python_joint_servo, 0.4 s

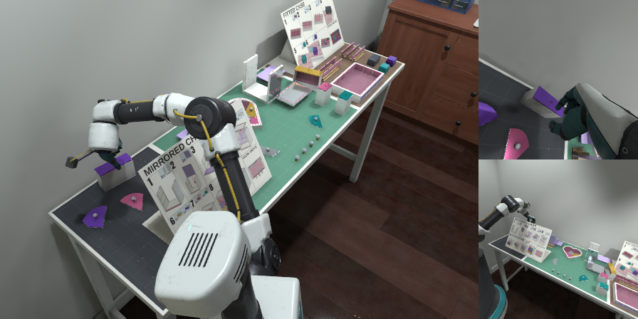R joints -16 139 80 -79 54 -128, 533 -508 129, -18 -18 -97, 71 -70 0, 14, tips 15 27 124, 15 67 125, 6 44 74, -10 40 66, -22 39 60. Torso joints 195. Base. Camera 40 285 997, 9 -71 -70, -99 -16 3
arm.servo_j([-0.276, 2.427, 1.389, -1.378, 0.950, -2.235])
arm.gripper.move(0.014)
arm.move_thumb(0.015, 0.027, 0.124)
arm.move_index(0.015, 0.067, 0.125)
arm.move_middle(0.006, 0.044, 0.074)
arm.move_ring(-0.010, 0.040, 0.066)
arm.move_little(-0.022, 0.039, 0.060)
torso.move(0.195)
base.move(0.000, 0.000, 0.000)

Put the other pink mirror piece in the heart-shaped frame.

arm.servo_j([-0.252, 2.428, 1.455, -1.426, 1.008, -2.101])
arm.move_little(-0.021, 0.039, 0.059)
